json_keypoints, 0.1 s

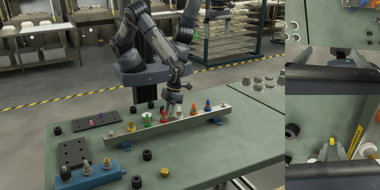R 508 -124 867, 7 -27 -96, 99 17 2, 23. L 395 208 1185, 0 0 -100, 0 -100 0, 110. Base. Camera 1429 -552 1437, -86 29 -41, 34 94 -7
{"right": {"points": [500.1, -90.9, 982.3, 486.7, -127.4, 866.7, 529.3, -120.2, 867.6]}, "left": {"points": [395.0, 207.8, 1305.3, 394.8, 142.7, 1185.3, 394.8, 272.7, 1185.3]}, "base": [0.0, 0.0, 0.000]}

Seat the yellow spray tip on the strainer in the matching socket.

{"right": {"points": [497.9, -91.4, 963.5, 486.4, -128.4, 847.9, 528.8, -120.1, 849.1]}, "left": {"points": [395.0, 207.6, 1305.3, 394.7, 142.7, 1185.3, 394.7, 272.7, 1185.4]}}
